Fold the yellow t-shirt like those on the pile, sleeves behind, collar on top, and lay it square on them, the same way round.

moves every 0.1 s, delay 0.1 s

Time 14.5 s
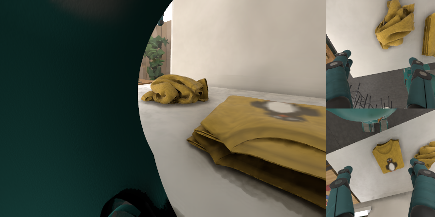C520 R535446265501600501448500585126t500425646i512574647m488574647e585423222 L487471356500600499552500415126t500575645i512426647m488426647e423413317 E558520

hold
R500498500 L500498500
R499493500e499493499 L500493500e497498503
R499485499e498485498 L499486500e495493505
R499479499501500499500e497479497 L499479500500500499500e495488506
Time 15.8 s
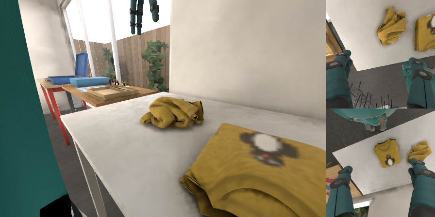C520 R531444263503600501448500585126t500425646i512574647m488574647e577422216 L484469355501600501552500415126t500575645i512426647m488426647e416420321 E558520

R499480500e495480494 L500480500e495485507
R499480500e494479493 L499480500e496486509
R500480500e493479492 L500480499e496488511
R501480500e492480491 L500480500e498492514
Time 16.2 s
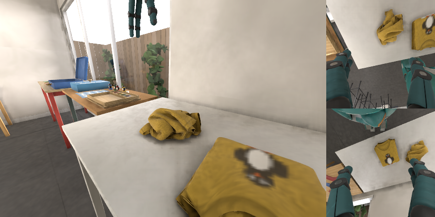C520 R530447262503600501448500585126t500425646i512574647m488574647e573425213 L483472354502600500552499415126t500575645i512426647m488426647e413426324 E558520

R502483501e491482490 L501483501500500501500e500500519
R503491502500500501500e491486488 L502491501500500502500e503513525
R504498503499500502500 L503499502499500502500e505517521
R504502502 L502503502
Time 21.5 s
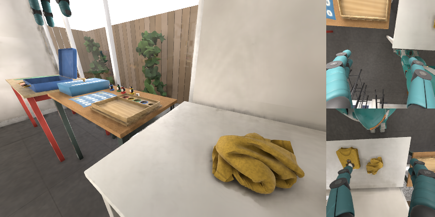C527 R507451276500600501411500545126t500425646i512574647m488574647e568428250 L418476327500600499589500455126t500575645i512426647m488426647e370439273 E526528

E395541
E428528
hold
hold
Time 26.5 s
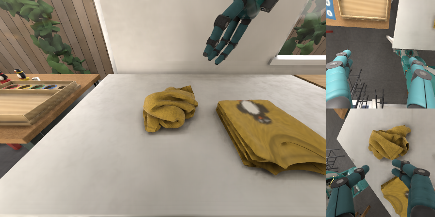C538 R528517326452587491562541567051t500465645i512533646m488533646e605468274 L381472283500600500600500500126t500575645i512426647m488426647e363435213 E500538

R506518509492514503500
R505518508492515504500
R505519508493515504500
R505519508493515503500
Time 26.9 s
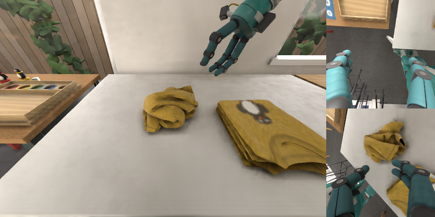C538 R531525330446584492572551546051t500465645i512533646m488533646e605473273 L381472283500600500600500500126t500575645i512426647m488426647e363435213 E500538

R504518508493515503500
R504519508493515503500e501508499
R504519508492515504500e500508499
R504519507492515504500
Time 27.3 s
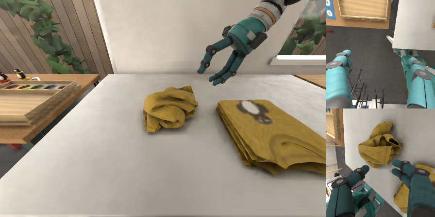C538 R532533334440580495577559523051t500465645i512533646m488533646e605477272 L381472283500600499600500500126t500575645i512426647m488426647e363434213 E500538

R503518507493514503500
R502515505495511502500
R502511504496508502500
R501505502498505501500
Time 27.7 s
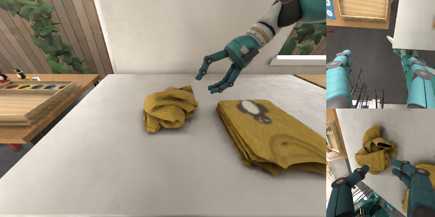C538 R533540336436577499577564503051t500465645i512533646m488533646e605481272 L381472283500600500600500500126t500575645i512426647m488426647e363435213 E500538

hold
hold
R497504500
R494508501
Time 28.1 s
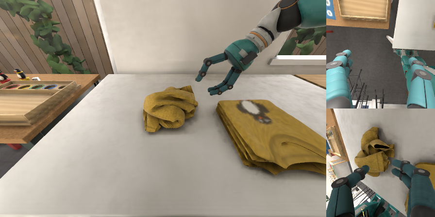C538 R533541337436577500577564500051t500465645i512533646m488533646e605481272 L381472283500600500600500500126t500575645i512426647m488426647e363435213 E500538

R490513501
R488515501
R487517501
R486517501
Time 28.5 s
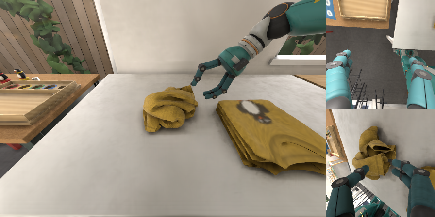C538 R530545337436577500577564500051t500465645i512533646m488533646e602484273 L381472283500600499600500500126t500575645i512426647m488426647e363435213 E500538

R486517501
R487516501
R490514501
R493510501
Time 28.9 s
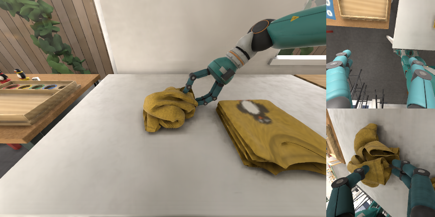C538 R523553338436577500577564500051t500465645i512533646m488533646e596489275 L381472283500600499600500500126t500575645i512426647m488426647e363435213 E500538

R496505500
hold
hold
R500500500t500504500i500496500m500496500
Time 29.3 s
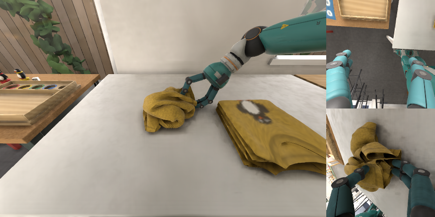C538 R522555338436577500577564500051t500465645i512533646m488533646e595490275 L381472283500600500600500500126t500575645i512426647m488426647e363435213 E500538

Rt500505500i500495500m500495500
hold
Rt500505500i500495500m500495500
Rt500505500i500495500m500495500
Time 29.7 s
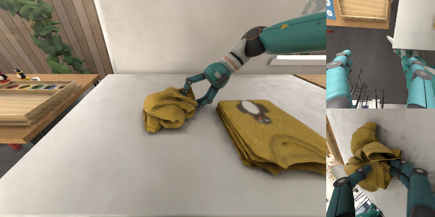C538 R522555338436577500577564500042t500470645i512529646m488529646e595490275 L381472283500600500600500500126t500575645i512426647m488426647e363435213 E500538

Rt500505500
Rt500505500i500496500m500495500
Rt500505500i500496500m500495500
Rt500505500i500496500
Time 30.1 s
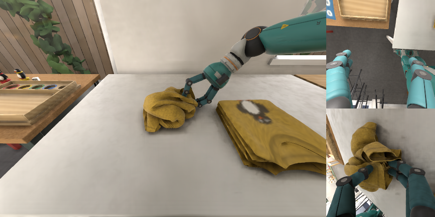C538 R522555338436577500577564500031t500476645i512524646m488523646e595490275 L381472283500600499600500500126t500575645i512426647m488426647e363435213 E500538

Rt500505500i500496500m500495500
Rt500505500i500496500m500495500
Rt500505500i500496500
Rt500505500i500496500m500495500
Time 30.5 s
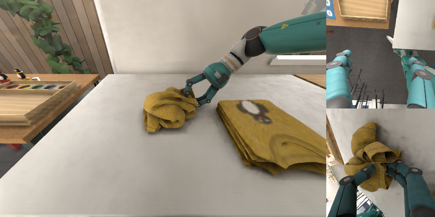C538 R522555338436577500577564500020t500481646i512519646m488518646e595490275 L381472283500600500600500500126t500575645i512426647m488426647e363435213 E500538

Rt500505500i500496500m500495500
Rt500505500i500496500m500495500
Rt500505500i500496500m500495500
Rt500505500i500495500m500495500
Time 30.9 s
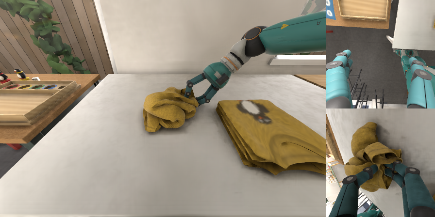C538 R522555338436577500577564500011t500487646i512515646m488513647e595490275 L381472283500600500600500500126t500575645i512426647m488426647e363435213 E500538

Rt500506500m500495500
Rt500506500i500495500m500495500
Rt500506499i500495500m500494499
Rt500507499i500495500m500493499
Rt500503499i500494500m500493499
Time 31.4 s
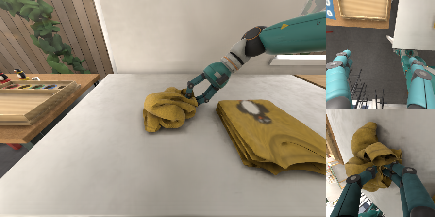C538 R522555338436577500577564500003t500491647i512510647m488510648e595490275 L381472283500600500600500500126t500575645i512426647m488426647e363435213 E500538

Ri500494500m500493499
Ri500493499m500497498
Ri500492498
Rt500511496i500493497m500492497
